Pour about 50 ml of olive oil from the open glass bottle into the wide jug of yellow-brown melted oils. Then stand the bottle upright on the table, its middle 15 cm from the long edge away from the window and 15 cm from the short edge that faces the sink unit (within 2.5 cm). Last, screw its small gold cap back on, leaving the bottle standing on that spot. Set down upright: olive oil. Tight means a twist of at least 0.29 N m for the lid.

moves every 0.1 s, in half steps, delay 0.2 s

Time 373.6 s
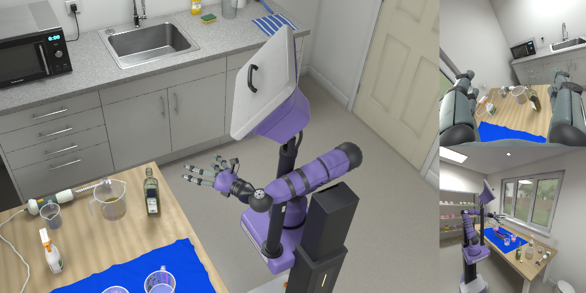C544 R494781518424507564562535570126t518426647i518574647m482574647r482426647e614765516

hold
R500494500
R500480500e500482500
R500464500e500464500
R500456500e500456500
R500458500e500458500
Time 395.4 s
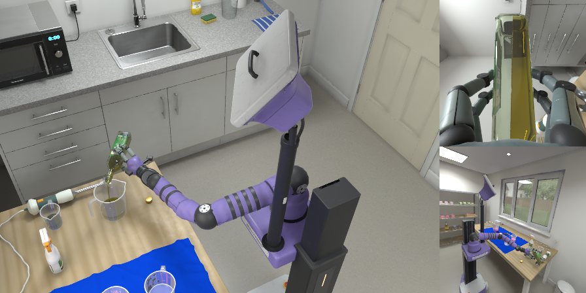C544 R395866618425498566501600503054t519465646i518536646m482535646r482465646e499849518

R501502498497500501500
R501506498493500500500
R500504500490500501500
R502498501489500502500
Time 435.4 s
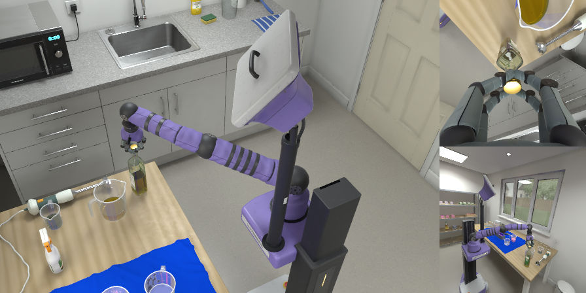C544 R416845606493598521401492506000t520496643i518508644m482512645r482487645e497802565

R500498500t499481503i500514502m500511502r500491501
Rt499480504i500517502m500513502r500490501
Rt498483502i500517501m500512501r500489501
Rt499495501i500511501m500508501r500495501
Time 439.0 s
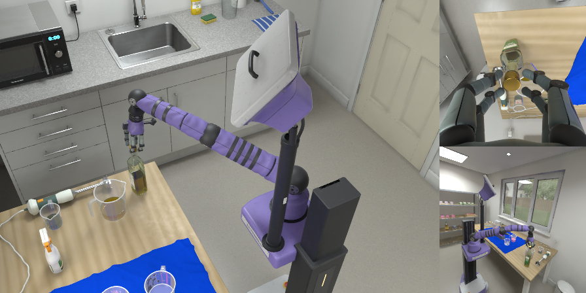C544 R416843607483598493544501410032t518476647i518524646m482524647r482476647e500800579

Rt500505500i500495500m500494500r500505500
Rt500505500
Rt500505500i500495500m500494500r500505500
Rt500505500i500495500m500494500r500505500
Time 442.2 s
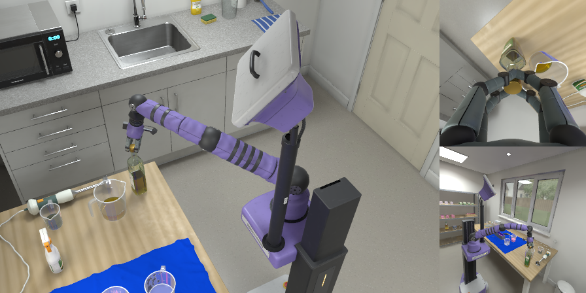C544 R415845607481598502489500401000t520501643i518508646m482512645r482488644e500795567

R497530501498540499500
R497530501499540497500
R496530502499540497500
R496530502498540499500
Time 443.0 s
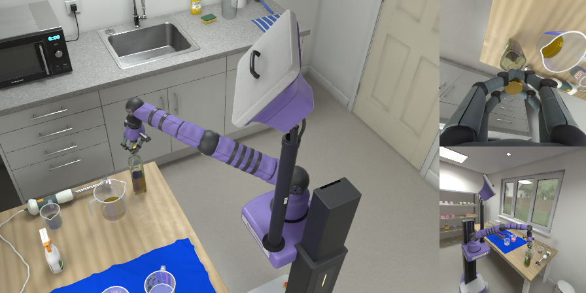C544 R416845607485598511438500422000t520500644i518509646m482513645r482489644e499797564

hold
hold
R498512503
R499498502t499511494m500479490r500520491
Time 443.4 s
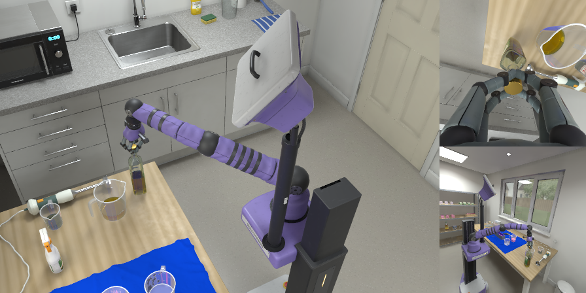C544 R416845607486598513433500426000t520500644i518509646m482513645r482489644e498797564

R499496502t499503498i500485492m500486494r500513495
Rt499486502i500503498m500501499r500499499
Rt499480502i500515500m500511501r500488501
Rt499479503i500519501m500514501r500487501
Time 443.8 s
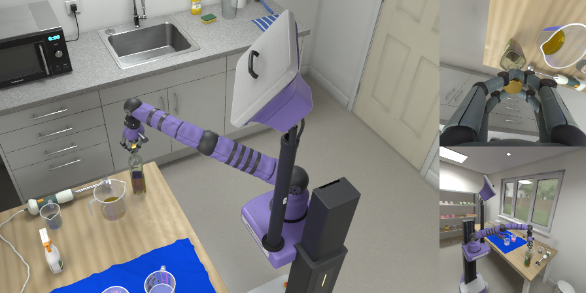C544 R416845607487598513432500427000t521500644i518508646m482512645r482487645e498798565

Rt498479502i500519502m500513501r500487502
Rt499491501i500515501m500508501r500494501
Rt499497500i500506500m500503500r500499500
Ri500499500m500499500
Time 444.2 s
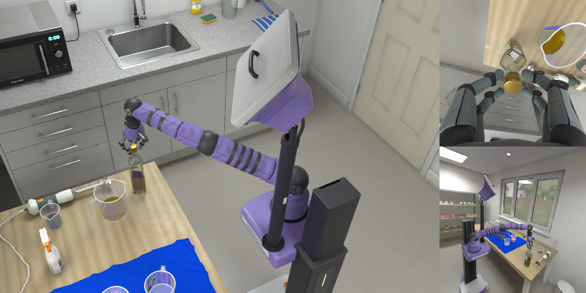C544 R416844607487598513432500427035t519475646i518526646m482526646r482474647e498797565

Ri500495500m500497500
hold
hold
hold
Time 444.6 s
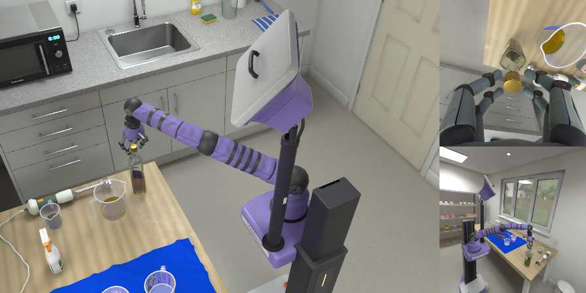C544 R416844607487598513432500427036t518475646i518527646m482526647r482474646e498797565

hold
hold
hold
hold
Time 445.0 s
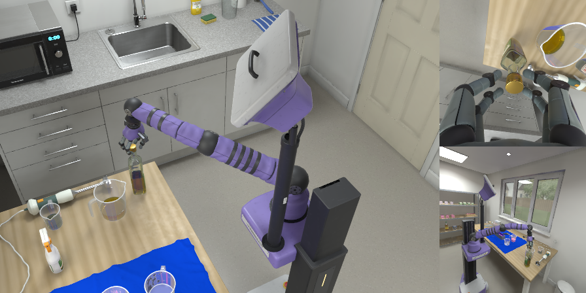C544 R416845607487598513432500427034t518475646i518525646m482525647r482474646e498797565

R500486500499500502500
R500472500501500503500t500499500i500501500m500501500r500499500
R507460497501500506500e510476478
R513456495503500509500t500497500i500504500m500503500r500497500
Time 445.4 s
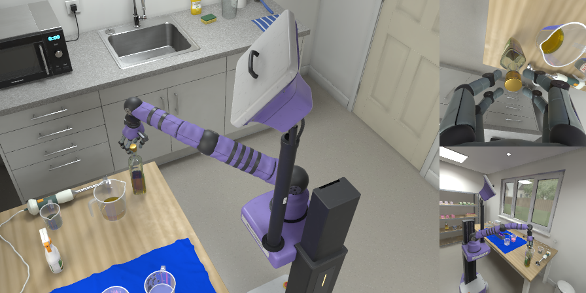C544 R415842607486598513432500427034t518475646i518525646m482525647r482474646e499797565

R524462490504500515500t500496500i500505500m500505500r500496500
R536478490507500519500
R539486488508500520500
R543486486507500522500t500495500i500505500m500505500r500495500
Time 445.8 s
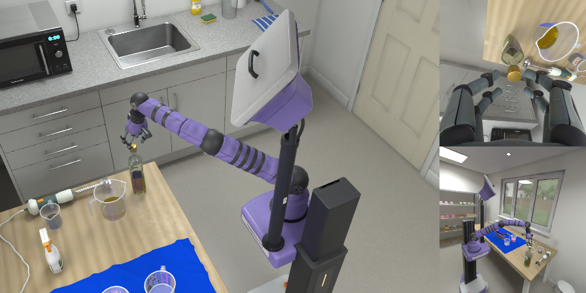C544 R419834606477596515432495427042t518471646i518529646m482529647r482471646e502787555

R548486486509500523500t500497500i500503500m500503500r500497500
R545488487508500520500t500494500i500506500m500506500r500494500e557448447
R536492490504500515500t500498500i500503500m500503500r500497500
R526494493504502512500t500495500i500505500m500505500r500495500
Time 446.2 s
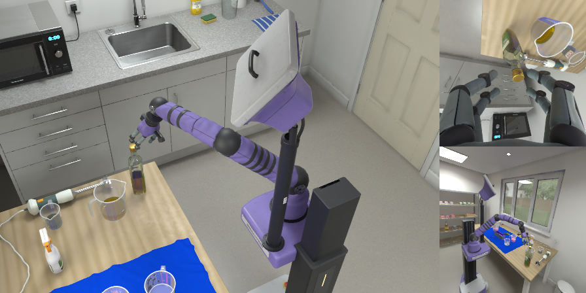C544 R428831603460590521434488426050t518467646i518533646m482533647r482468646e515771539

R521494495503502509500m500503500
R511496495
hold
R500500500500500500500
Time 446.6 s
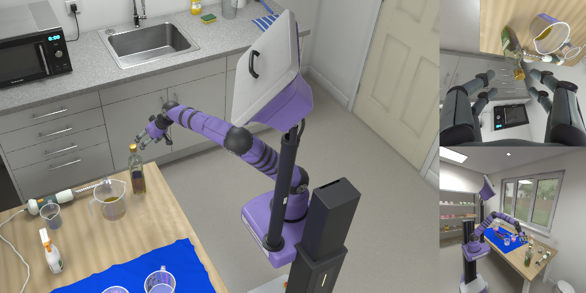C544 R433830601453585523435484426059t518462646i518537646m482537647r482463646e524764533

hold
hold
hold
hold
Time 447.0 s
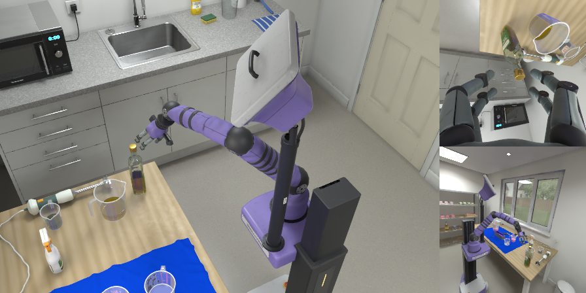C544 R433830601453585523435484426060t518462646i518538646m482538647r482462646e525763533

R502500501
hold
hold
hold
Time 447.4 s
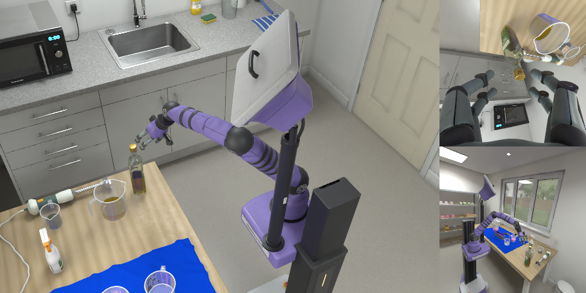C544 R433830601453585523435484426060t518462646i518538646m482538647r482462646e525763533

hold
hold
hold
hold
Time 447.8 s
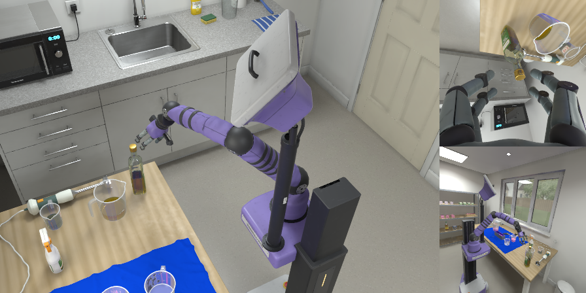C544 R433830601453585523435484426060t518462646i518538646m482538647r482462646e525763533

hold
hold
hold
hold
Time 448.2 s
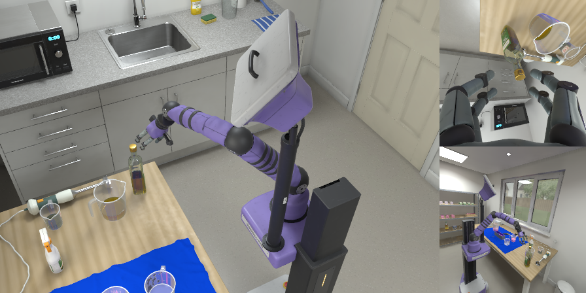C544 R433830601453585523435484426060t518462646i518538646m482538647r482462646e525763533

done
